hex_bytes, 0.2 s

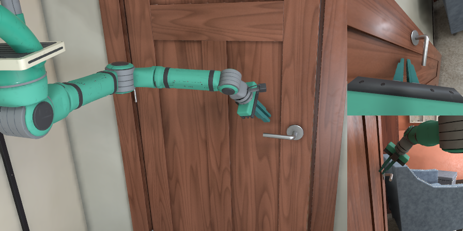R 310 617 1401, 56 71 43, -31 66 -68, 9. Camera 1602, -3 38 92, 100 8 0

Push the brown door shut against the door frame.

7C272F8AD8137BF791EC8
